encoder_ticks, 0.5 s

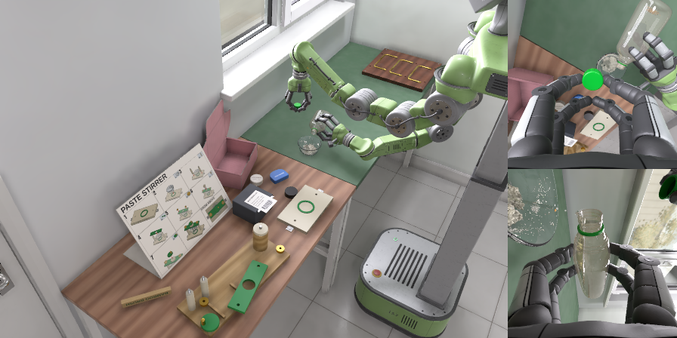R joints -42 -1 11 71 -82 -62 116, 596 -1 106, 98 -18 3, -2 7 100, 40, tips 18 -28 146, 18 28 146, -18 28 146, -18 -28 146. L joints -9 46 27 45 109 161 148, 655 108 231, 0 0 -100, -87 -50 0, 25, tips 18 21 146, 18 -20 146, -18 -7 142, -18 7 142. Torso joints 703. Base. Camera -59 1509 1275, 41 -62 -67, -83 -56 0
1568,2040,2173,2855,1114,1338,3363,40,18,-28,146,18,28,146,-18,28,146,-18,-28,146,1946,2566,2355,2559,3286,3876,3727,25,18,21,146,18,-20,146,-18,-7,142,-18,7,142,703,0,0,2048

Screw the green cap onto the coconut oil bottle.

1594,1984,2219,2952,1285,1393,3418,25,18,1,135,18,-12,128,-18,-12,128,-18,11,128,1946,2566,2355,2559,3286,3876,3727,10,18,11,143,18,-5,141,-18,-6,142,-18,7,142,703,0,0,2048
